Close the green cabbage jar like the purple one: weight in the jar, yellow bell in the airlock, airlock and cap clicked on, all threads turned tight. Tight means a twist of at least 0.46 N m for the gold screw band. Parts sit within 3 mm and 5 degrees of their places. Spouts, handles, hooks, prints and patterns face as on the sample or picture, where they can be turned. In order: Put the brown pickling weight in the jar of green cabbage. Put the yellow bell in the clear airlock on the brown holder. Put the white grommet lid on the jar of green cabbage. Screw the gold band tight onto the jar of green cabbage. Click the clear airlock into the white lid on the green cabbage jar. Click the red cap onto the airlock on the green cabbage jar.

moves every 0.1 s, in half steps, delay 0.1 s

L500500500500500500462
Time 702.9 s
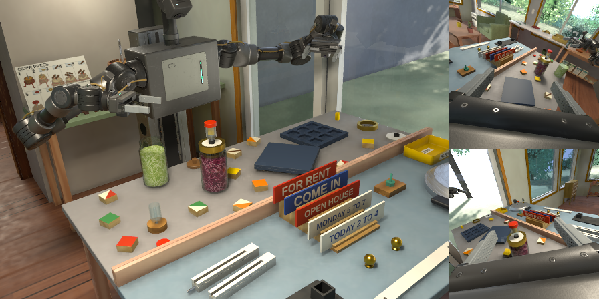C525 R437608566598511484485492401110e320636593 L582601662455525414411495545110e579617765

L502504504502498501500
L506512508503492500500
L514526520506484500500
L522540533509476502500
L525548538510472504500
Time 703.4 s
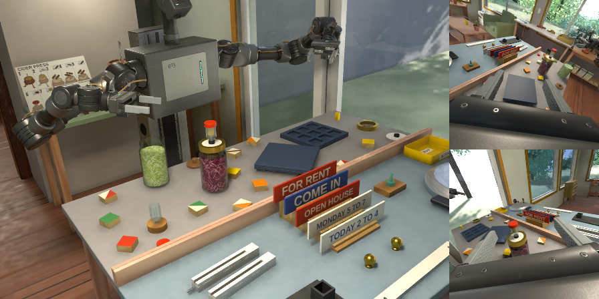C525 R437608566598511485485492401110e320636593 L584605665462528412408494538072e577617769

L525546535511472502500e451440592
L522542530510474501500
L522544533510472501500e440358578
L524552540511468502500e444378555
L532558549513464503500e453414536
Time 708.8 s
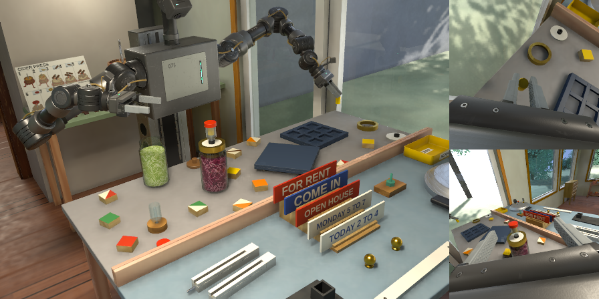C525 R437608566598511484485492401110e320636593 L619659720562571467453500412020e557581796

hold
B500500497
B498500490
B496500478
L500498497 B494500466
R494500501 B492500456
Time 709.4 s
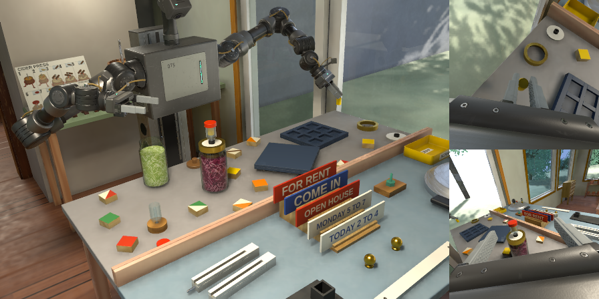C525 R431608566597511480481492402110e313636601 L619659712561571464449500414020e561581790

L500500497 B490500447
B489501438
L498500499 B488501432
B487501426
R497498501 B487501424
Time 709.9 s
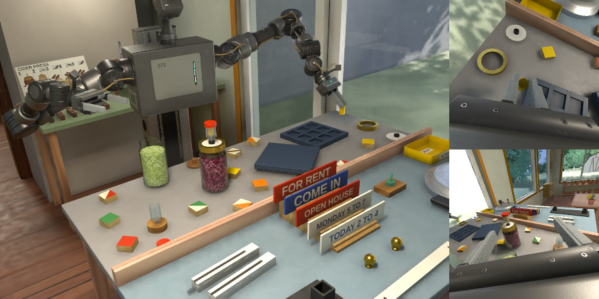C525 R401608573592511462463492408110e293636627 L614659679553571453434500425020e572582768

B486501422
L500500500 B486501421
B486501423
B487501425
B488501431
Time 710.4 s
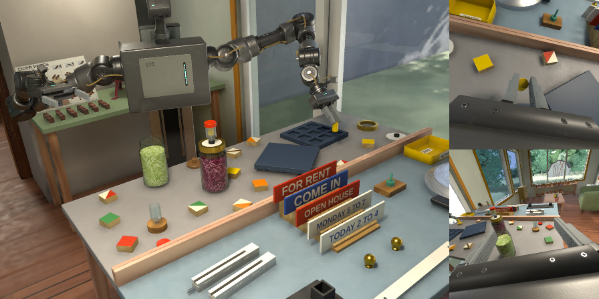C525 R359608593577511437437492422110e273636676 L595659633537571440415500448020e580582730

B489501438
R502500498 B490501446
L502500502 B492501455
B494500466
R502500498 B496500476
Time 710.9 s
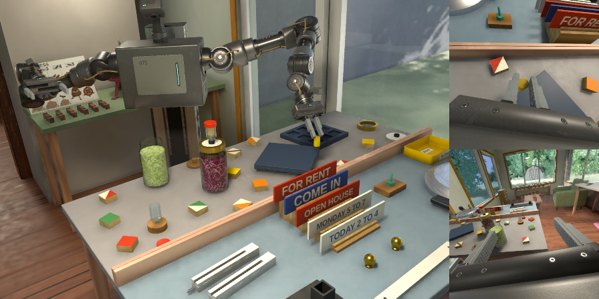C525 R333608616561511421422492438110e267636716 L571659602523571433405500468020e578582701

L502500500 B498500487
R504500498 L502500502
hold
hold
hold
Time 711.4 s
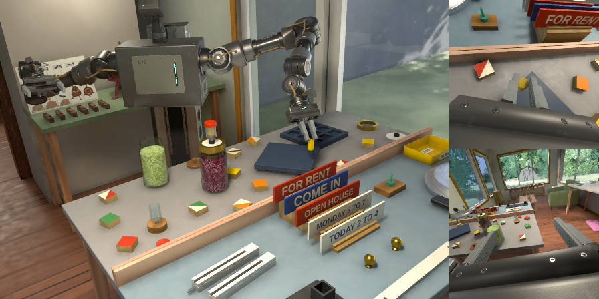C525 R329608621557511419419492442110e267636724 L566659597519571432404500472020e577581695

hold
Re502510494
Re507526481
Re512540469
Re515544461
Re517544457
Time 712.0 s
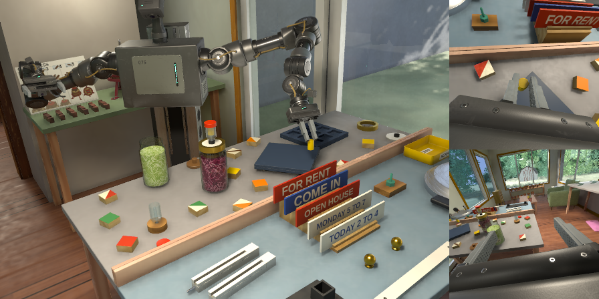C525 R329608621557511419419492442110e269643719 L566659597519571432404500472020e577581695

Re516540455
Re518538450
Re520536448
Re522534444
Re523530442
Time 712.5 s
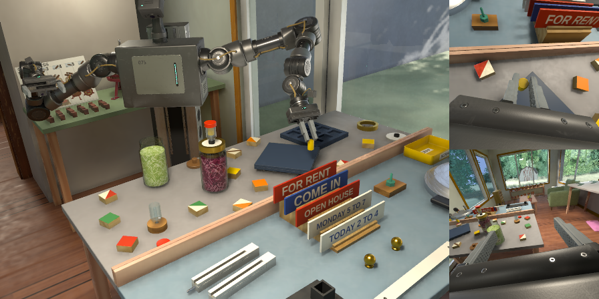C525 R329608621557511419419492442110e274653706 L566659597519571432404500472020e577581695

R500498500500500500462e523524442
R500490500e509502463
R500480500502500502500e487472489
R502456502504498504500e464434499
R504432502504496506500
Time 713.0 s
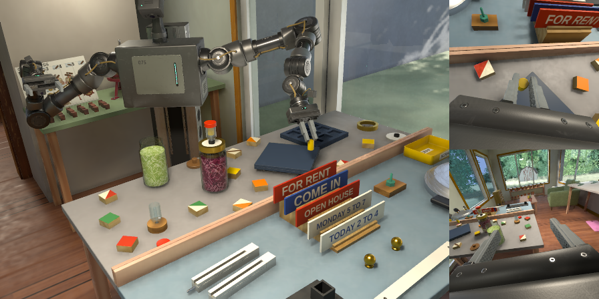C525 R329605621557512419419492442081e273650698 L566659597519571432404500472020e577581695

R514416501507494507500
R524410500509492509500
R532420501509494509500
R536442501509496507500
R540458501506496505500
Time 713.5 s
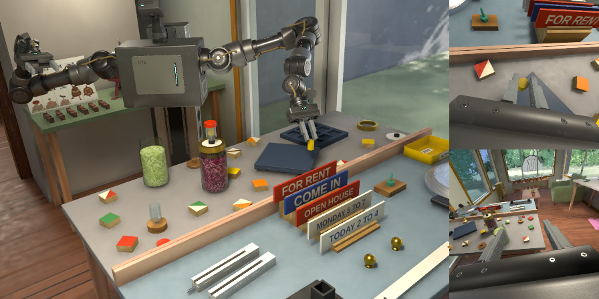C525 R333587621560521423423490437072e264621699 L566659597519571432404500472020e577581695

R542464499506494505500
R560472497506494505500e519446416 Le500500500
R586480497509492509500e532434397
R610494499511492511500
R616510499511492511500
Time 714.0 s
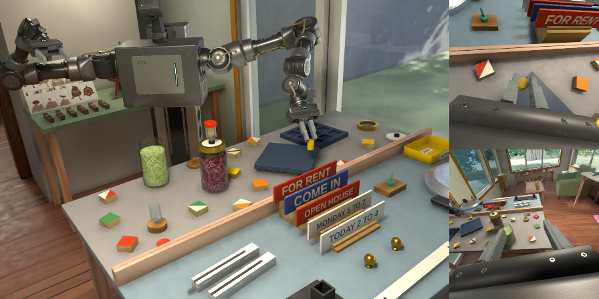C525 R347579621562530427426490433072e267604683 L566659597520571432404500472020e577581695

R614524497509494509500
R610532497509494507500
R608534499509494507500
R608534499509494507500e573438430
R610536499507494507500e568426452
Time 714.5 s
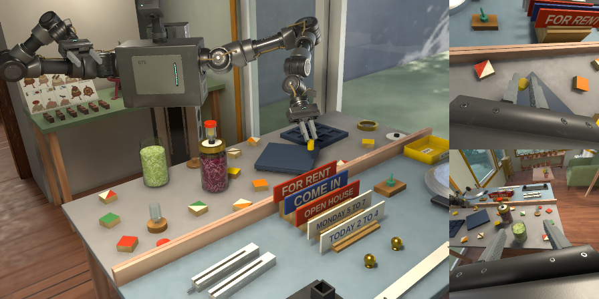C525 R379585620563542435431491428072e288585652 L566659597520571432404500472020e577581695

R610538499507494507500e580432449
R608542499509494507500
R604544498511494507500
R604550498511492507500e600468450
R600556500509492509500e588458469
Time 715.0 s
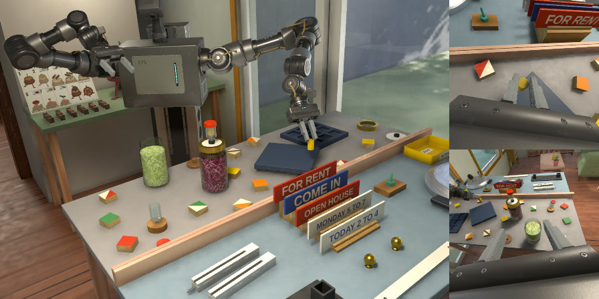C525 R408596619563551442436492424072e313572637 L566659597519571432404500472020e577581695

R594562500509494509500e583456479
R590570501509494509500e583462481
R586576499509494507500e584482477
R580582499511492507500e586516467
R574588500511492509500e583542459
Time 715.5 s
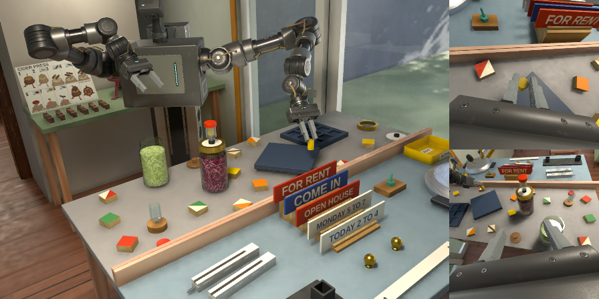C525 R429612619561560449440492420072e331565633 L566659597519571432404500472020e577581695

R568592498511492509500e579558459
R562598501511494507500
R556602501509494507500
R548606502509494509500
R540610501509494509500
